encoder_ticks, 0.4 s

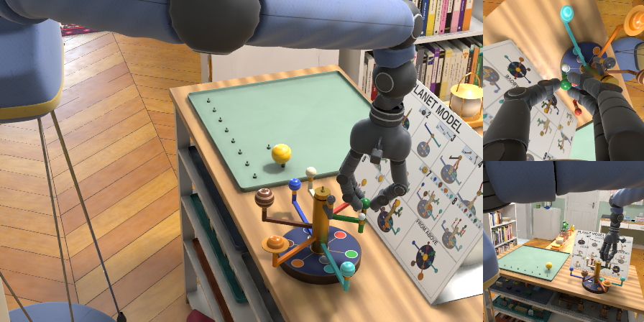R joints 107 55 -123 97 -74 12 -20, 736 -468 162, -9 3 -100, -86 49 10, 10, tips 0 -16 176, 15 16 177, -15 18 177. Torso joints 771. Base. Camera 273 -1669 1047, 15 83 -53, 98 -18 -1
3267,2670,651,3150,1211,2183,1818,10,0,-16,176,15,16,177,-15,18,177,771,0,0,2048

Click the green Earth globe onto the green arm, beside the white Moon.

3269,2671,652,3153,1210,2183,1819,7,0,-15,176,15,16,177,-15,19,177,772,0,0,2048
